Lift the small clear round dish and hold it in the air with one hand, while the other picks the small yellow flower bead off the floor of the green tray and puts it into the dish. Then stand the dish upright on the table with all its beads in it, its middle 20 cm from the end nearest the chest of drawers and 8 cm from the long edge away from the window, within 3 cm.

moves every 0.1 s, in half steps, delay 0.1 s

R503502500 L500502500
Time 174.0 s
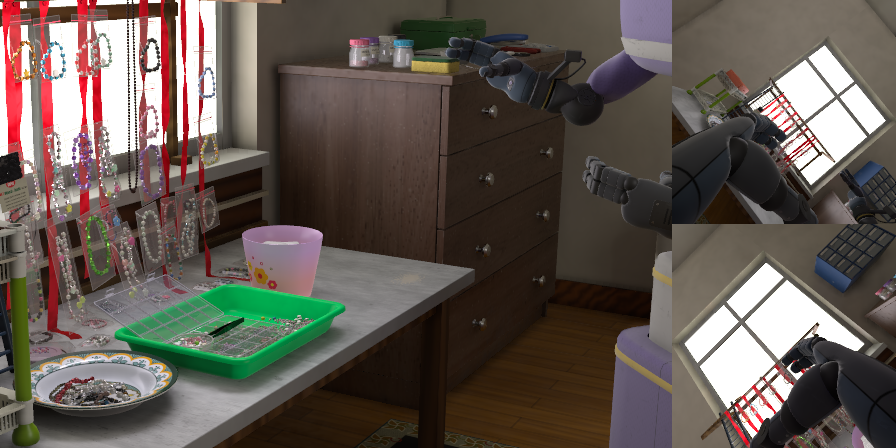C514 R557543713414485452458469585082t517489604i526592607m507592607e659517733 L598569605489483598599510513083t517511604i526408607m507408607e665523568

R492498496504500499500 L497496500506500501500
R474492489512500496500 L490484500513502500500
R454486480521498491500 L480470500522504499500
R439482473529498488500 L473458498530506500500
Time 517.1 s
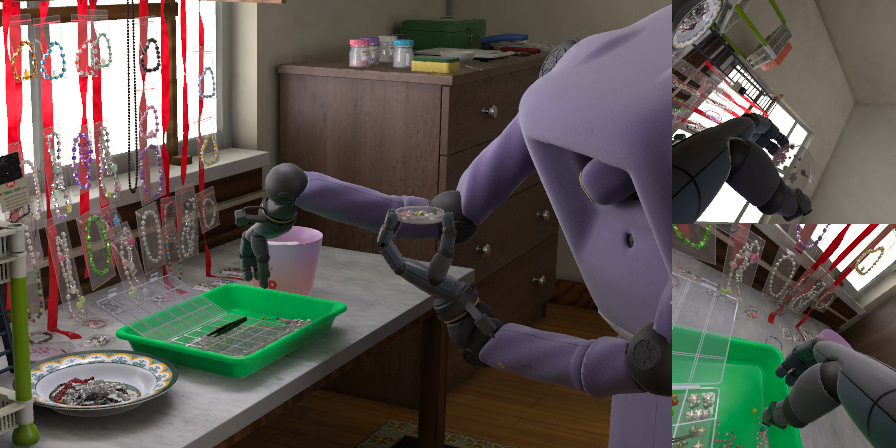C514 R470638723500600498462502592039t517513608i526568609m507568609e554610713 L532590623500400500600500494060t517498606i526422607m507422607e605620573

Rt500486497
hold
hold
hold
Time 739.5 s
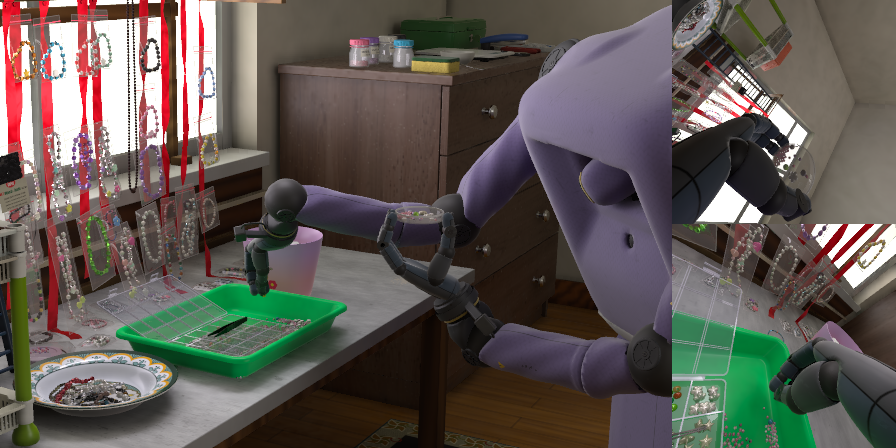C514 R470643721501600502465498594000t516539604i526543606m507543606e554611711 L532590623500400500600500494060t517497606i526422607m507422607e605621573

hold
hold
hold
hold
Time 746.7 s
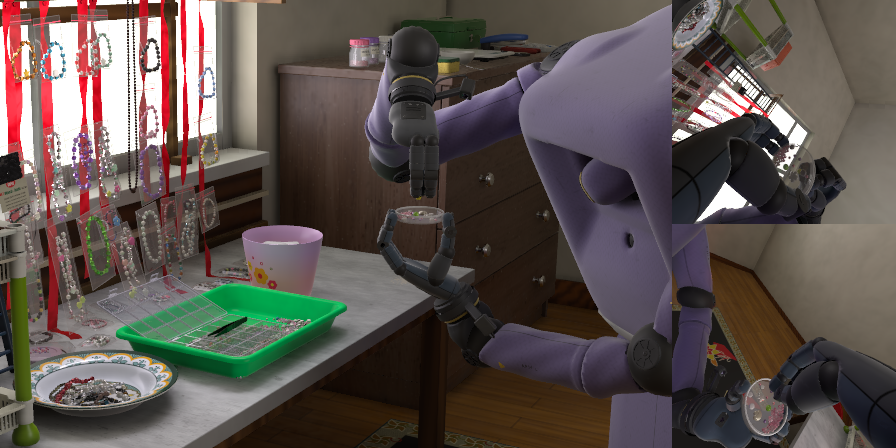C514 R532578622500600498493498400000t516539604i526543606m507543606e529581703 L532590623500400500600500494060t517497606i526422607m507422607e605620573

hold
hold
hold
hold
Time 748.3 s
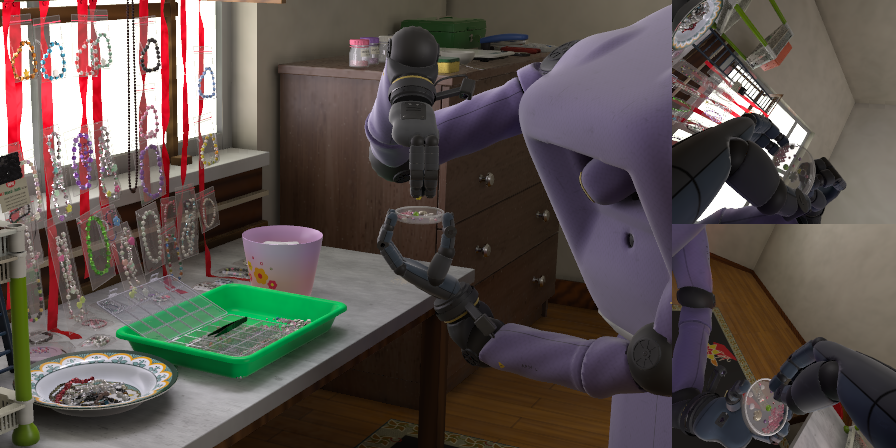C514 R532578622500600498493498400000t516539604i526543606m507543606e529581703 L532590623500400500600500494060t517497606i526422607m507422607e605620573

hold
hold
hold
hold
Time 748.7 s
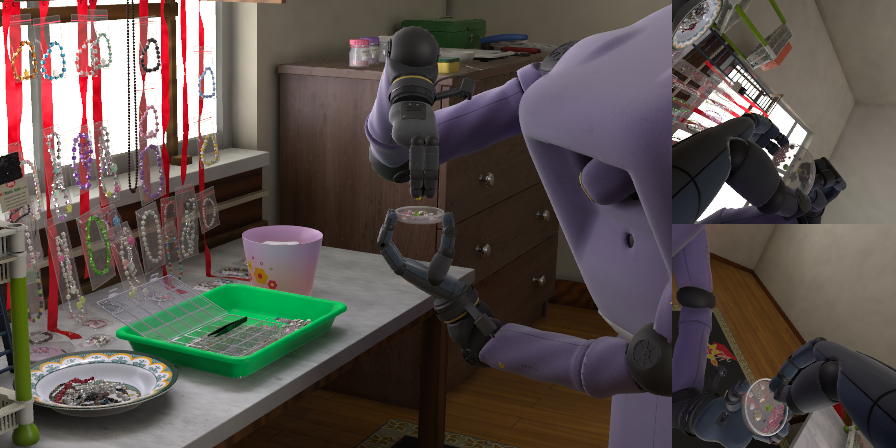C514 R532578622500600498493498400000t516539604i526543606m507543606e529581703 L532590623500400500600500494060t517497606i526422607m507422607e605620573

hold
hold
hold
R502506499500498500500
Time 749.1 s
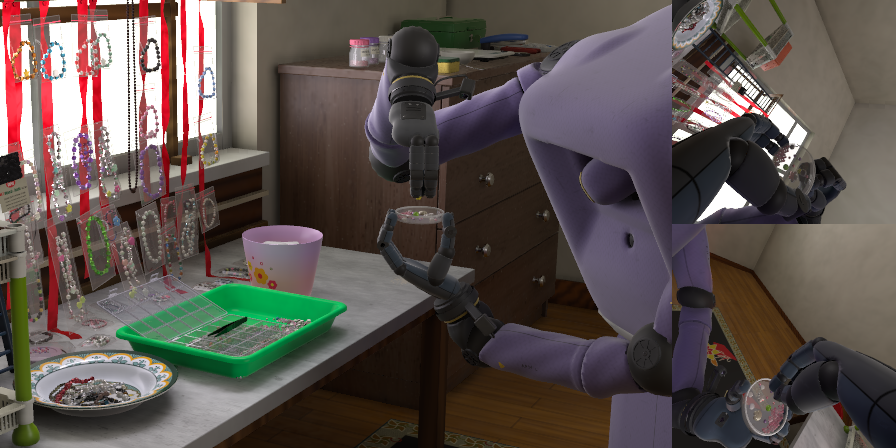C514 R532578622500600498493498400000t516539604i526543606m507543606e529581703 L532590623500400500600500494060t517497606i526422607m507422607e605620573

R502510499
R503514498
R505516496
R504518495
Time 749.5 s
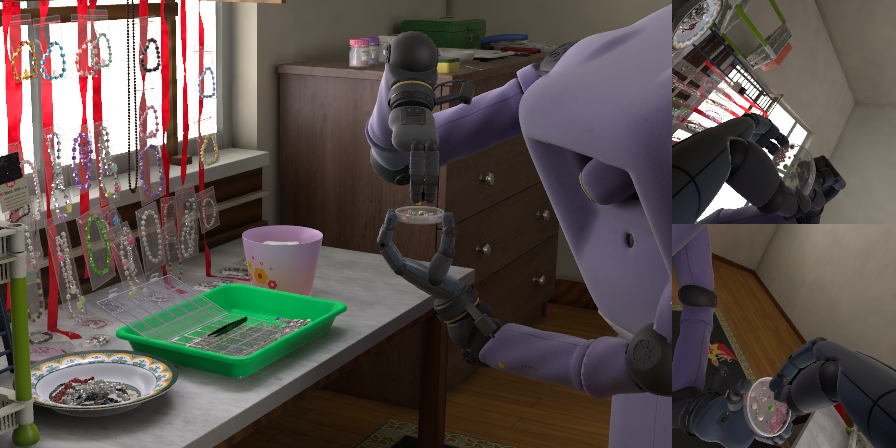C514 R532579621500600498494498400000t516539604i526543606m507543606e530582704 L532590623500400500600500494060t517497606i526422607m507422607e605620573

R502518496
R500516497
R502512499
hold
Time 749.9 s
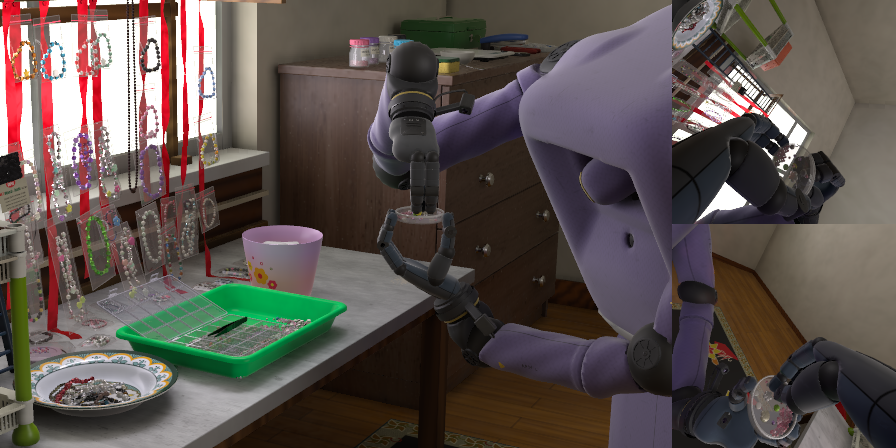C514 R532583621500600498494498400000t516539604i526543606m507543606e531584704 L532590623500400500600500494060t517497606i526422607m507422607e605620573

hold
Rt503517491i500489493m500495497
Rt502501498i500501498m500504499
Rt501490501i500509500m500509500
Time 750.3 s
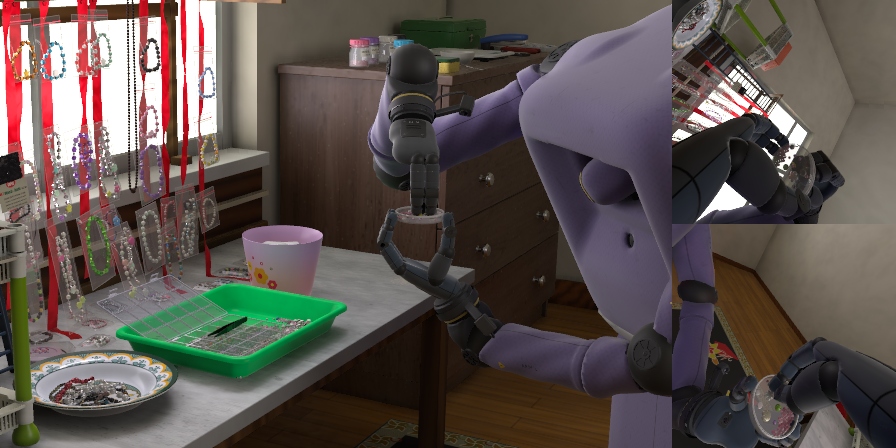C514 R532583621500600498494498400000t516539604i526543606m507543606e531584704 L532590623500400500600500494060t517497606i526422607m507422607e605620573

Rt501487502i500509501m500510501
Rt500489502
hold
Rt500498500i500501500m500501500
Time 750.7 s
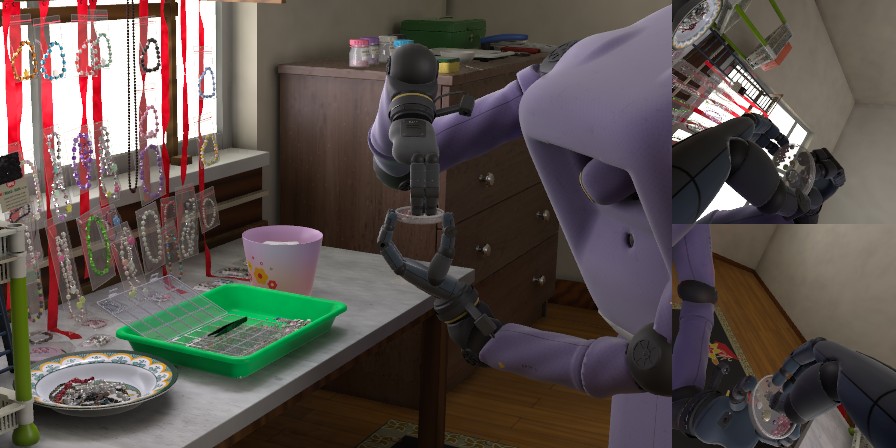C514 R532583621500600498494498400007t517529605i526552606m507552606e531584704 L532590623500400500600500494060t517497606i526422607m507422607e605620573

hold
hold
R502500499
R502492499
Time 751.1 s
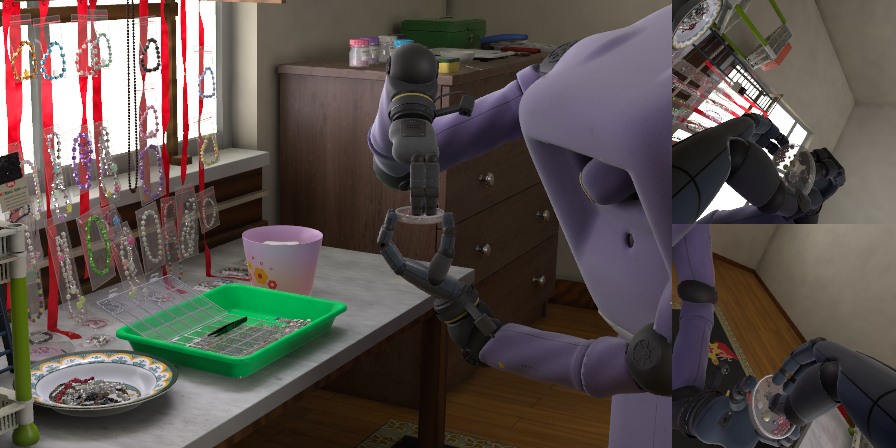C514 R532583621500600498494498400010t517527605i526553606m507553606e531584704 L532590623500400500600500494060t517497606i526422607m507422607e605620573

R503484500t500494500i500506500m500506500
R500480507t500482500i500518500m500517500
R497480512t500471500i500529500m500524501
R496488511t500470499i500531500m500530500
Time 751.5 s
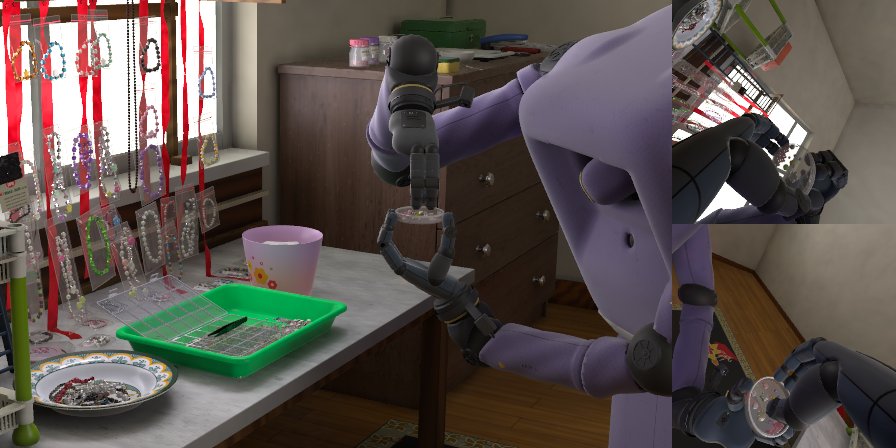C514 R532580621500600498494498400030t517518606i526563607m507563607e530583704 L532590623500400500600500494060t517497606i526422607m507422607e605620573

Rm500522499
R503500500t500488499m500512499
hold
hold
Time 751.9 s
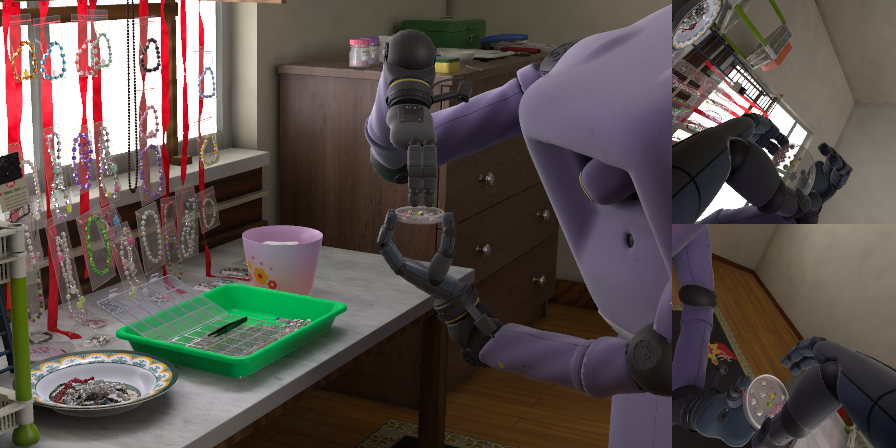C514 R531579622500600498494498400082t516491605i526589607m507589607e529582705 L532590623500400500600500494060t517497606i526422607m507422607e605620573

hold
hold
hold
hold
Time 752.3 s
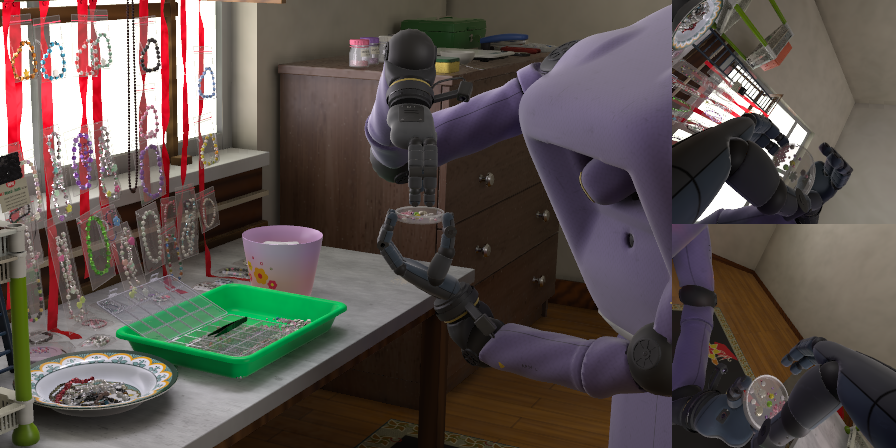C514 R531579622500600498494498400082t517491605i526590607m507590607e529581705 L532590623500400500600500494060t517497606i526422607m507422607e605620573

hold
hold
hold
hold
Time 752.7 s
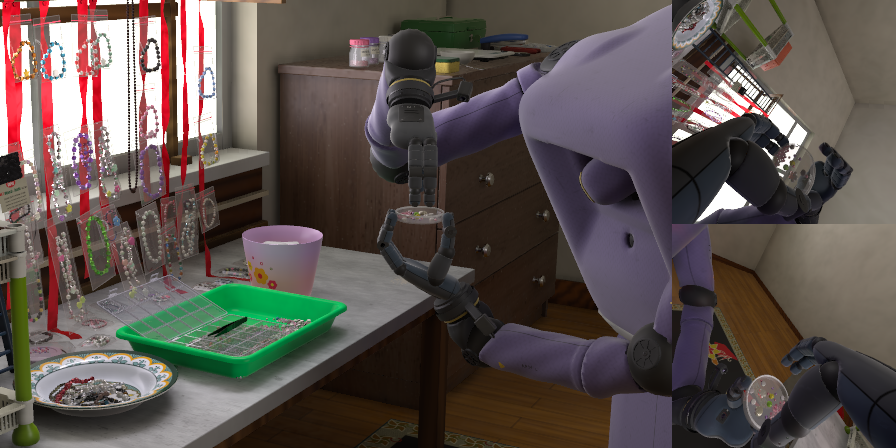C514 R531579622500600498494498400082t516491605i526590607m507590607e529581705 L532590623500400500600500494060t517497606i526422607m507422607e605620573

hold
hold
hold
hold
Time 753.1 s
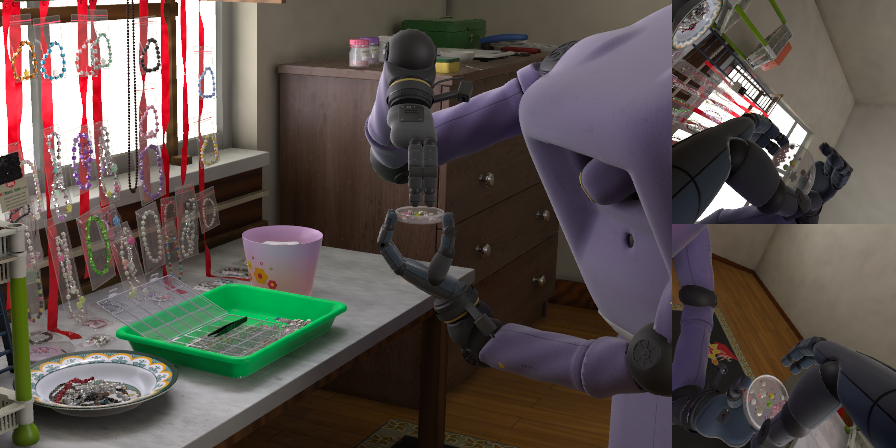C514 R531579622500600498494498400082t516491605i526590607m507590607e529581705 L532590623500400500600500494060t517497606i526422607m507422607e605620573

hold
hold
hold
hold
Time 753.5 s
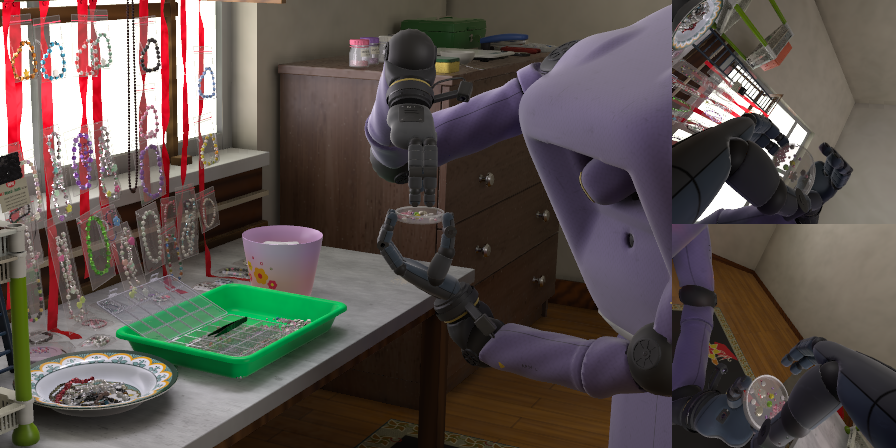C514 R531579622500600498494498400082t516491605i526590607m507590607e529581705 L532590623500400500600500494060t517497606i526422607m507422607e605620573

hold
hold
hold
hold
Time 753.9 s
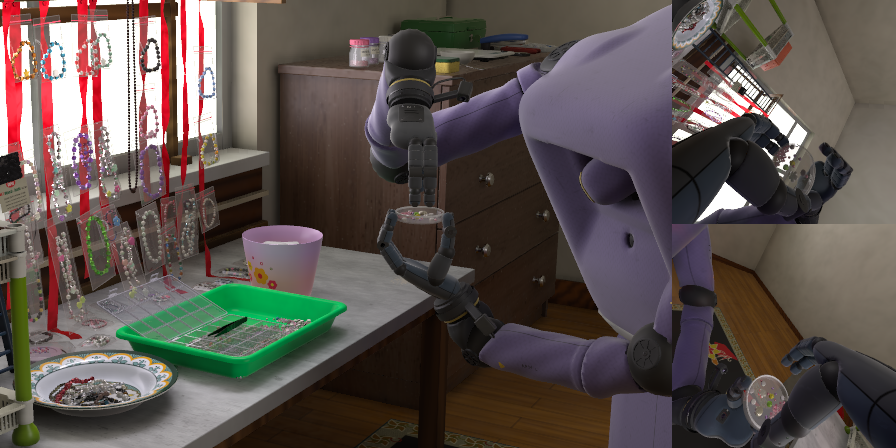C514 R531579622500600498494498400082t516491605i526590607m507590607e529581705 L532590623500400500600500494060t517497606i526422607m507422607e605620573

hold
hold
hold
hold
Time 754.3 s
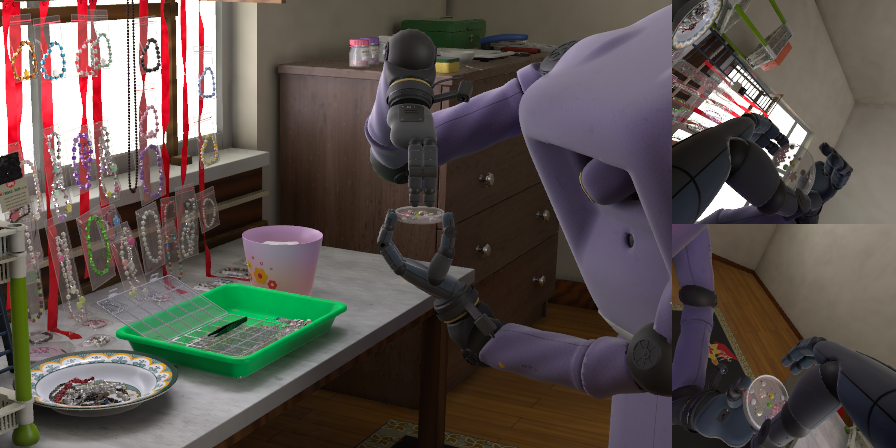C514 R531579622500600498494498400082t516491605i526590607m507590607e529581705 L532590623500400500600500494060t517497606i526422607m507422607e605620573

R502506499t500501501i500499500m500499500
R502512499
R501518502
R501520502
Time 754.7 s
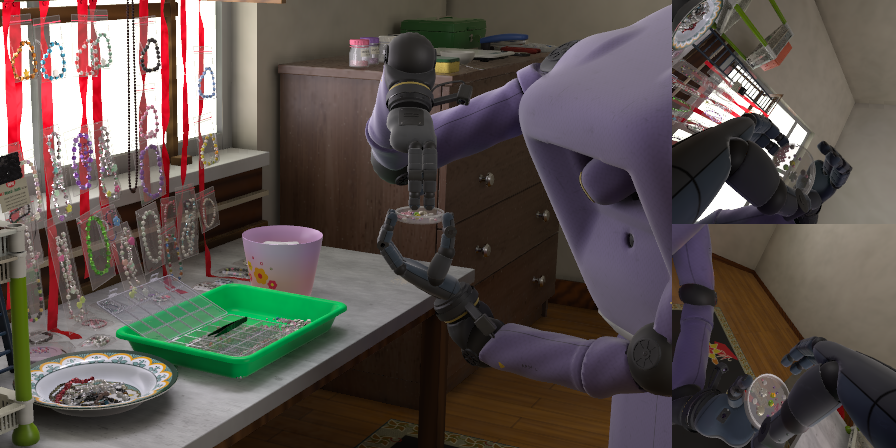C514 R531580622500600498494498400082t516491605i526589607m507589607e530582705 L532590623500400500600500494060t517497606i526422607m507422607e605620573

R503522500501498502500
R503522500
R502516499500500500500
R502512499
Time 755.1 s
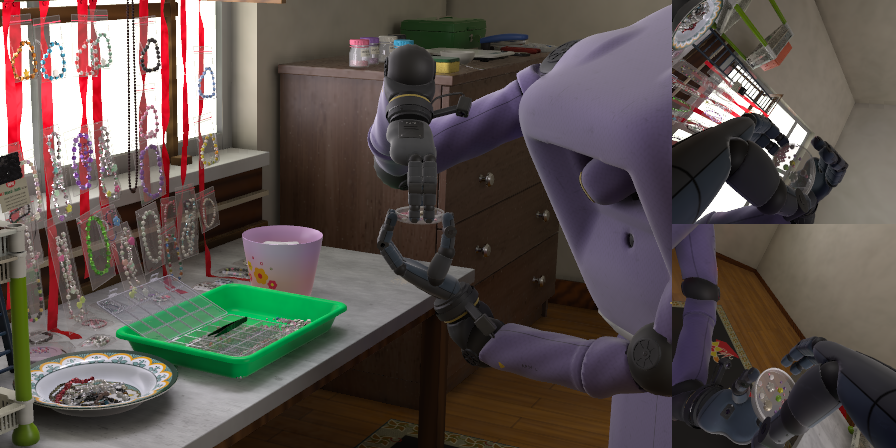C514 R531584623499600498495498400081t516492605i526589607m507589607e531584706 L532590623500400500600500494060t517497606i526422607m507422607e605620573

hold
hold
Rt500507501i500495500m500495500
hold
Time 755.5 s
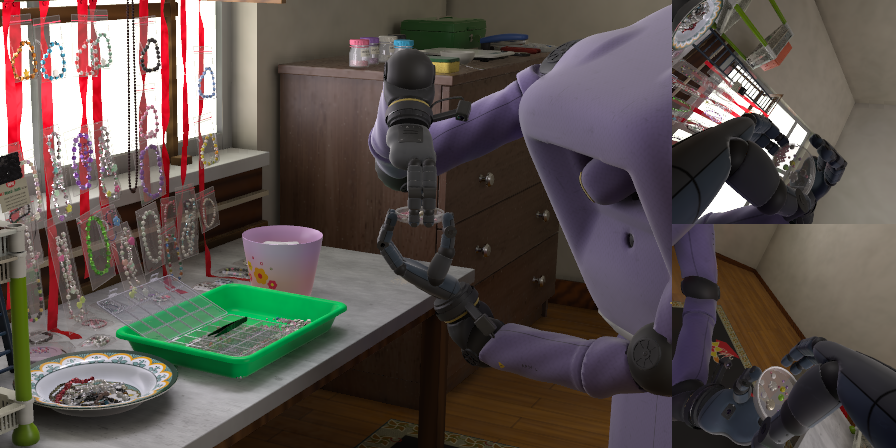C514 R531585622500600498494498400081t516492605i526589607m507589607e532585707 L532590623500400500600500494060t517497606i526422607m507422607e605620573

Ri500495500m500495500
Rt500504500i500495500m500495500
Ri500495500m500495500
Rt500503500i500495500m500495500
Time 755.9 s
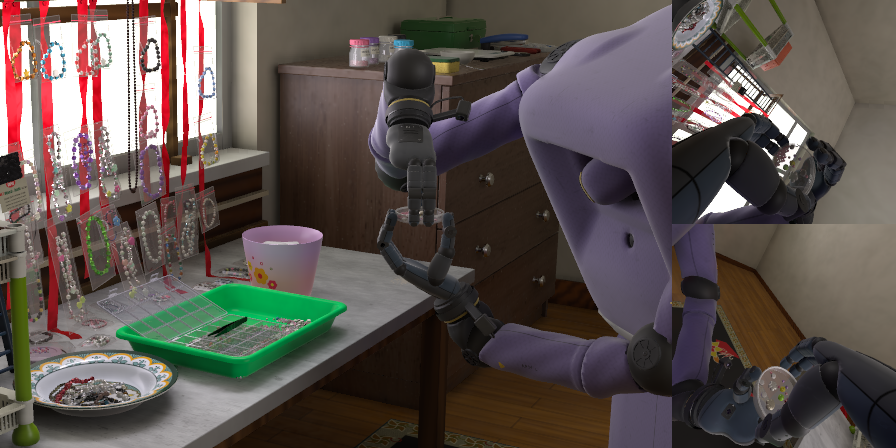C514 R531585623500600498494498400067t517500606i526582607m507582607e532585707 L532590623500400500600500494060t517497606i526422607m507422607e605620573

Rt500503500i500495500m500495500
Rt500499500i500495500m500495500
Rt500499500i500499500m500499500
Rt500504500i500498500m500499500
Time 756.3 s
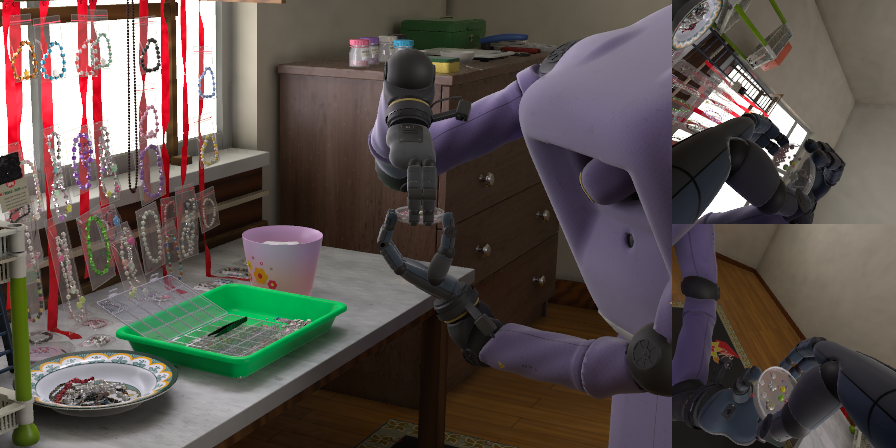C514 R531585622500600498494498400062t517500606i526578607m507578607e532585707 L532590623500400500600500494060t517497606i526422607m507422607e605620573

Rt500510501i500496500m500499500
Rt500511501i500494500m500497500
hold
Ri500492500m500496500
